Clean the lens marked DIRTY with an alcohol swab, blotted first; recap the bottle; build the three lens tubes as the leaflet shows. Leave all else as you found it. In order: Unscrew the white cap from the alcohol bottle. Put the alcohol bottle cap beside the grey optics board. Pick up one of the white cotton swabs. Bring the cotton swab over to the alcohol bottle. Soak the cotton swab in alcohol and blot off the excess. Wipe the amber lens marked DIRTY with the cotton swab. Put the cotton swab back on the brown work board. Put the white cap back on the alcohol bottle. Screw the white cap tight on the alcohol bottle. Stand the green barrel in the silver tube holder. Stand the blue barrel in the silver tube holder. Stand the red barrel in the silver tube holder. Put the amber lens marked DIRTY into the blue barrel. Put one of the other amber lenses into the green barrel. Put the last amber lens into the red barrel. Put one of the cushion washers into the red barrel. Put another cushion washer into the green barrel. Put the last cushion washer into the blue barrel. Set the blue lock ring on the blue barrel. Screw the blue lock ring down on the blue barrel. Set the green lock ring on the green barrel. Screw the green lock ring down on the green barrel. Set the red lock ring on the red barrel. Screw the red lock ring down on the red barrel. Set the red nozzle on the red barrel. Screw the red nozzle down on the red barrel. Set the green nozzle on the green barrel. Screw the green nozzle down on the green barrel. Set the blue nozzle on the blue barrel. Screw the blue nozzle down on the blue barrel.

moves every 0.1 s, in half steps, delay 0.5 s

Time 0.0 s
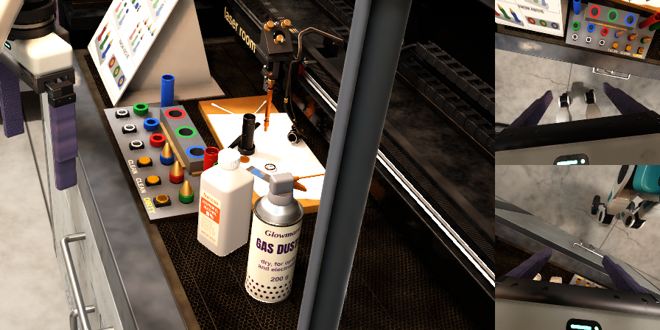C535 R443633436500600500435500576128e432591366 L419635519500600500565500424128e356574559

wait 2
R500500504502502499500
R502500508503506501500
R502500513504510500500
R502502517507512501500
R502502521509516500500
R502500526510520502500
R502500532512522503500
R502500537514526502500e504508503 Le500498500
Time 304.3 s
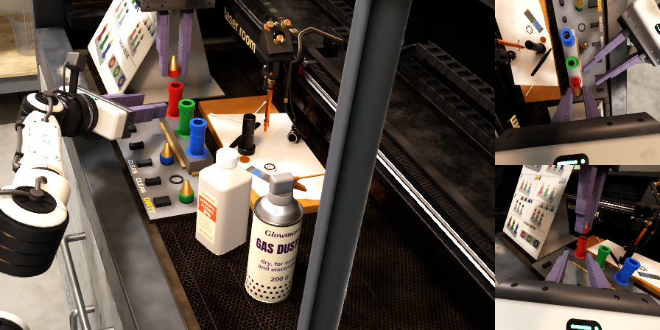C535 R470666530553533578582500443042e446635404 L477653538499600500407499464024e413588578

R507506510500500500468
R501502506
hold
R500500500
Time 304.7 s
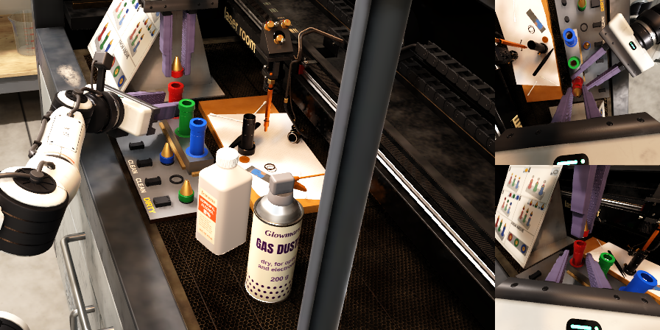C535 R478669538554533578582500443042e444634412 L478653538500600500407500464024e414588578

hold
hold
hold
hold
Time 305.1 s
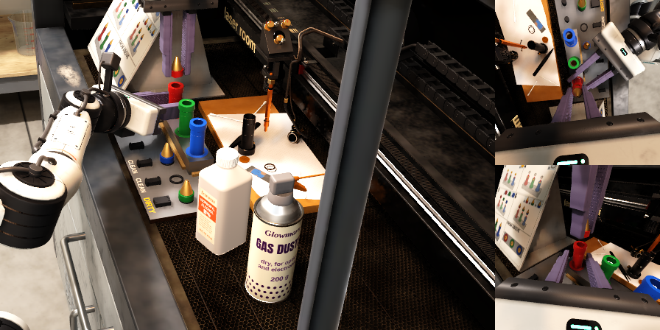C535 R480671541553532578583500444042e443635414 L478653538500600500407500464024e414588578

L500514500
L498528501
L498526501
L500516500500504500500
L500506500500530500500
L500502500500562500500
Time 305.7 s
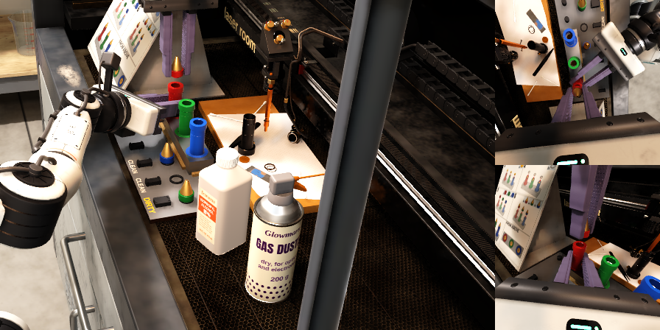C535 R480670541554532578582500443023e443635414 L478653538500600500407500464024e414588578

L500502500500590500500
L500502500500608500500e500502500
L500502500500614500500
L500502500500614500500
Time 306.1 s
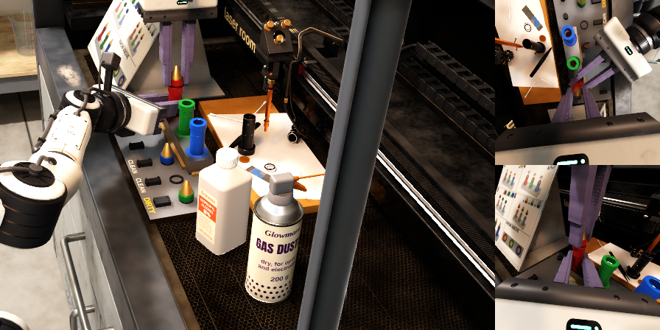C535 R480670541554532578582500443023e443635414 L478658538500600500406500465024e414589578

L500502500500616500500
L500502500500616500500e500500500
L500502500500614500500
L500502500500614500500
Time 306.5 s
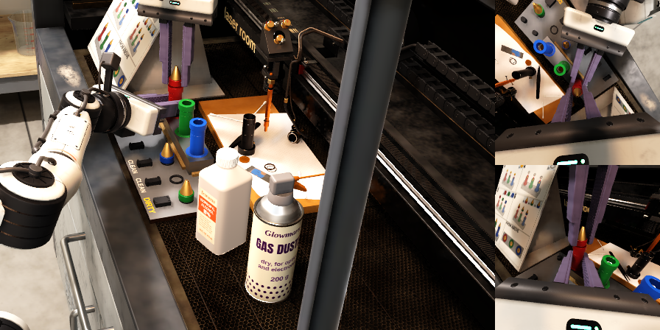C535 R480670541554532578582500443023e443635414 L478658538500600500404500527024e414590578

L500502500500616500500
L498502501500616500500e500500500
L498502501500616500500
L498502501500616500500
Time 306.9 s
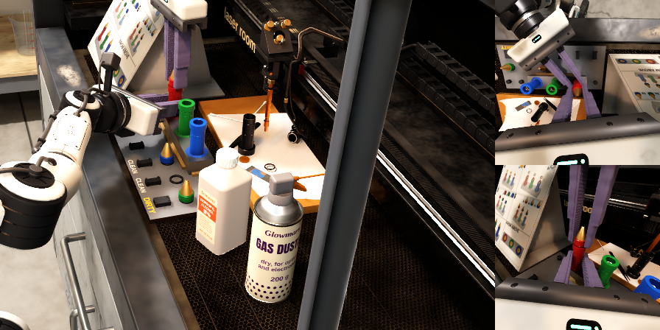C535 R480670541554532578582500443023e443635414 L478658538500600500459500591024e414591579

L501502502500616500500
L501502502502614499500e502500499
L501502502502614499500
L501502502502616499500
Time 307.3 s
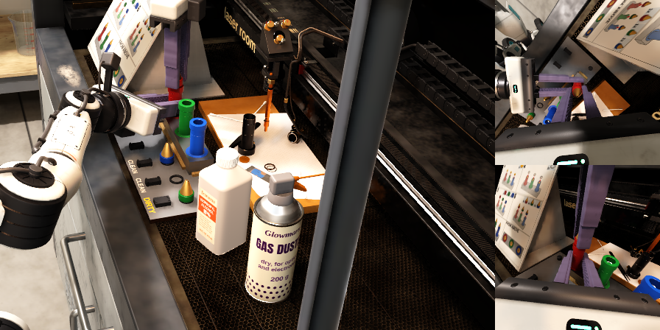C535 R480670541554532578582500443023e443635414 L478658538500600500544500590024e414592579

L501502502500616500500
L501502502500616500500e500500500
L501502502502614499500
L501502502502614499500
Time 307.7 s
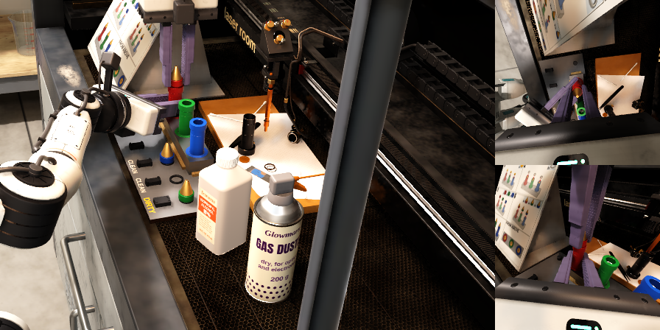C535 R480670541554533578582500443023e443635414 L478658538500600499597500524024e414593579

L501502502500616500500
L501502502500614500500e498500501
L501502502499598498500
L500502500500578500510
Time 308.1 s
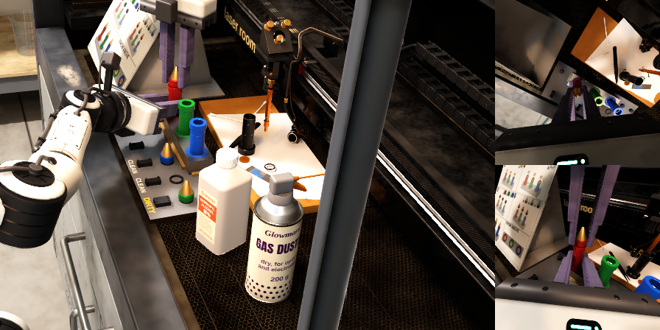C535 R480670541554533578582500443023e443635414 L478658538500600499581500441024e414594579

L500502500502544499500
hold
L500502500500502500500
L500500500500496500500
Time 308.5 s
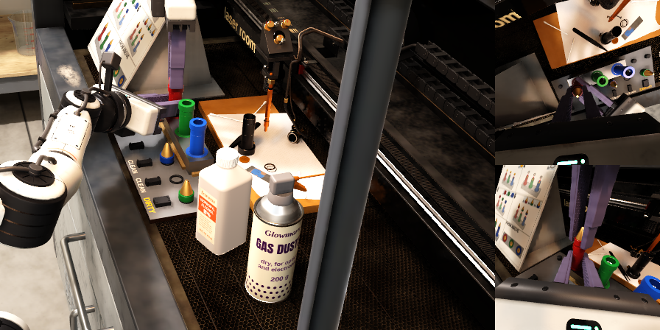C535 R480670541554533578582500443023e443635414 L478658538500600500507500400024e414594579

L500500500500468500500
L502500499500438500500
L500500500500412500500e498496501
L500500500500394500500
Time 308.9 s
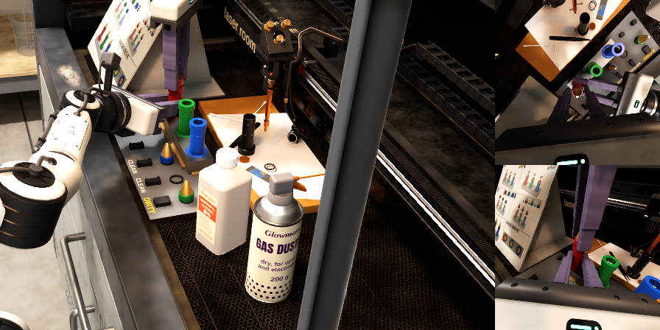C535 R480670541554532578582500443023e443635414 L478659538500600500471500404034e414595579

L500500500498388501500
L500500500498386501500e501492497
L500500500500386500500
L500498500500386500500
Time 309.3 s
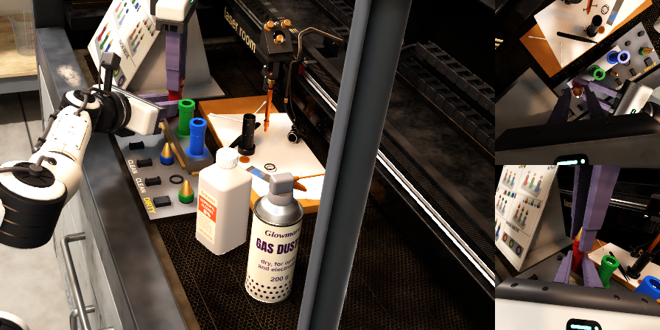C535 R480670541554532578582500443023e443635414 L478659538500600500494500400034e415595579

L500500500500386500500
L501500502500386500500
L500500500500386500500e499490498
L500500500500386500500
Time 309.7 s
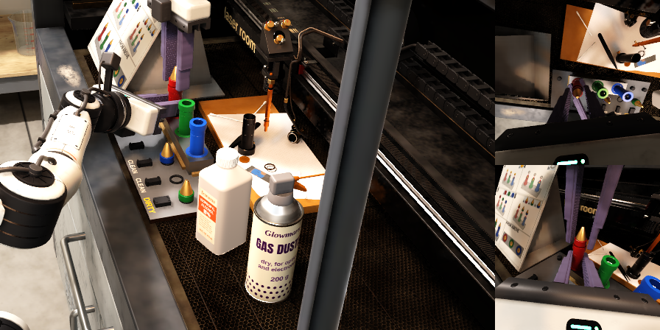C535 R480670541554532578582500443023e443635414 L478659538499600500569500428034e415594579

L500500500500386500500
L500500500500386500500
L500500500500386500500
L500500500500386500500e496494502
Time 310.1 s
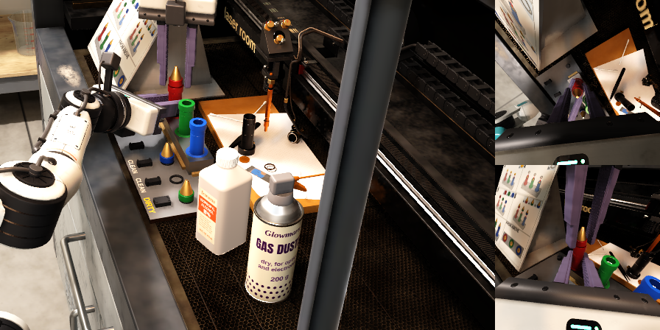C535 R480670541554532578582500443023e443635414 L478659538500600500600500506034e415594579

L498500501500386500500
L500500500500386500500
L500500500500386500500e499494498
L500500500500386500500
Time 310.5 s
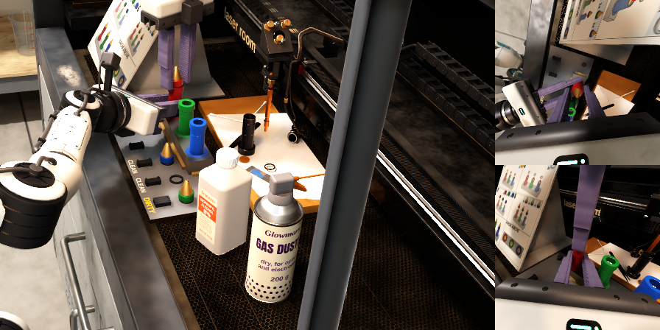C535 R480670541554532578582500443023e443635414 L478659538500600500560500580034e414592579

L500500500500386500500
L501500502500390500500
L501500502500404500500e501490497
L498500501500422500481
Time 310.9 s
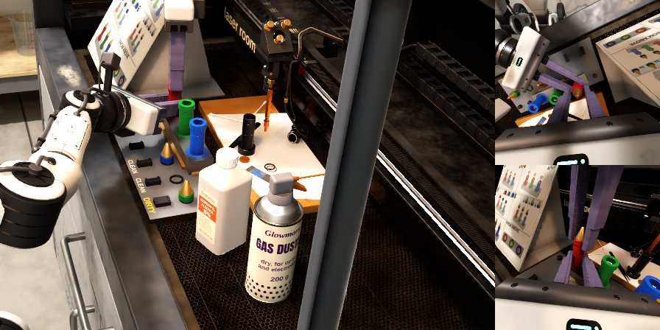C535 R480670541554532578582500443023e443635414 L478659538500600500478500598034e414592579

L500500500500456500500
hold
L500500500500498500500
hold
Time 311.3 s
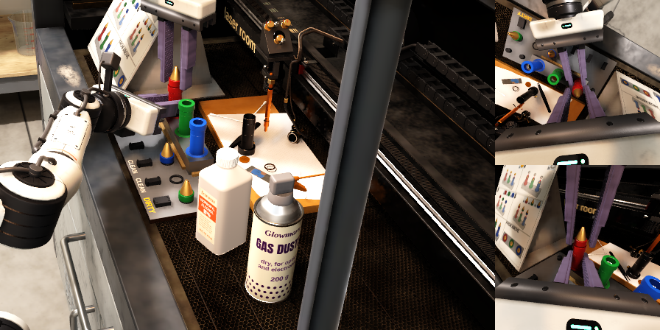C535 R480670541554532578582500443023e443635414 L478659538500600500417500556034e414591579

hold
L500500500500532500500
L500500500500566500500
L500500500500590500500
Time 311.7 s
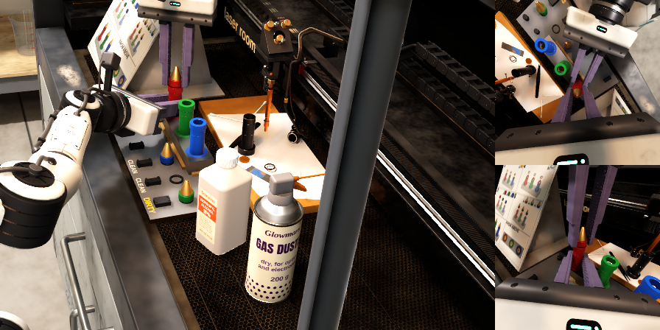C535 R480670541554532578582500443023e443635414 L478659538500600500401500513024e414590578

L500500500500606500500
L500500500500612500500e500500500
L500500500500614500500
L500500500500614500500
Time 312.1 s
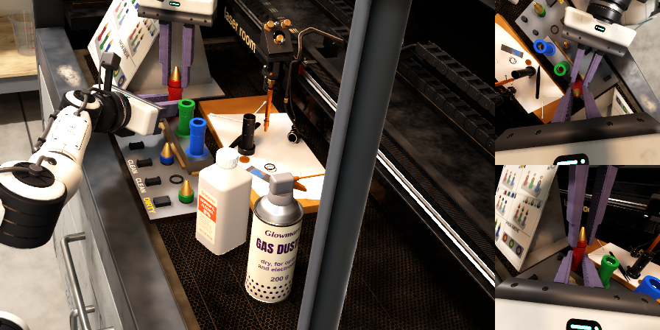C535 R480670541554532578582500443023e443635414 L478659538500600500402500522024e414590578

L500500500500614500500
L500500500500614500500e500500500
L500500500500614500500
L500500500500614500500
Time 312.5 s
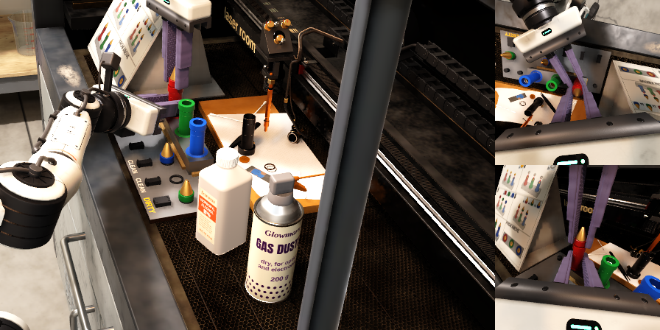C535 R480670541554532578582500443023e443635414 L478659538500600500444500583024e414591579

L501500502500614500500
L501500502499614498500e498500501
L501500502499614498500
L501500502501614497500
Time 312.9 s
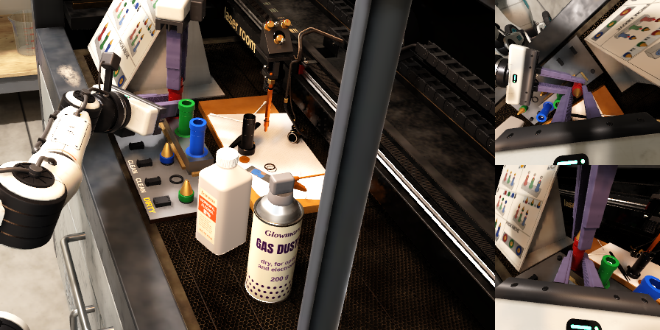C535 R480670541554532578582500443023e443635414 L478659538500600500527501596024e414592579

L501500502502614499500
L501500502502614499500e500500500
L501500502499614498500
L501500502499614498500
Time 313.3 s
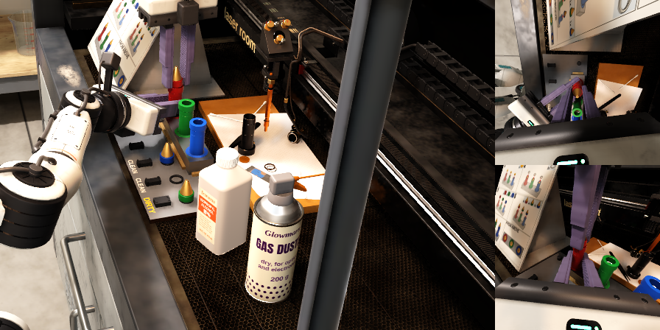C535 R480670541554532578582500443023e443635414 L478659538499600499591501542024e414593579

L501500502502614499500
L502500499502614499500e502498499
L502500499500610500500
L502500499499596498500
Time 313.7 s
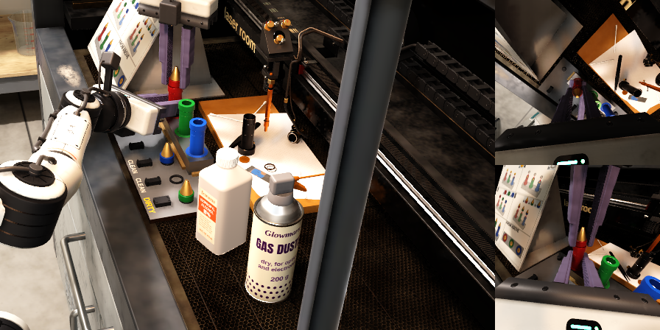C535 R480670541554533578582500443023e443635414 L478659538500600500591500458024e414594579

L500500500499578498510
L500500500499546498509
hold
hold
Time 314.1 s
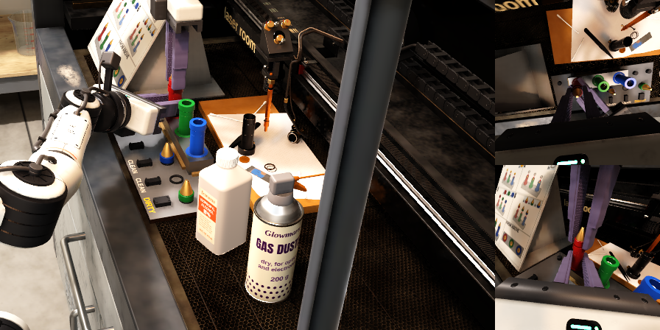C535 R480670541554533578582500443023e443635415 L478659538500600500537500407024e415594579

hold
hold
L500500500500494500500
L500500500500468500500
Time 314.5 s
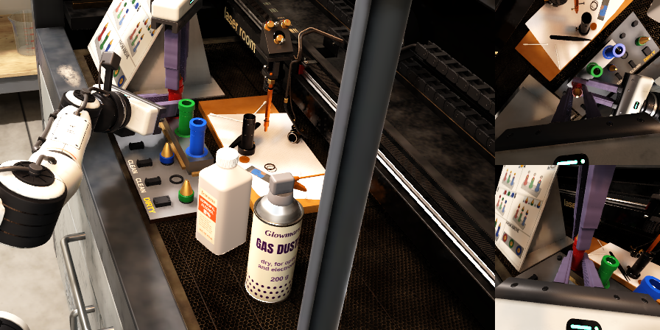C535 R480670541554533578582500443023e443635414 L478659538500600500471500404024e415595579

L500500500500438500500e503490496
L500500500501412502500
L500498500500396500500
L498500501500388500500
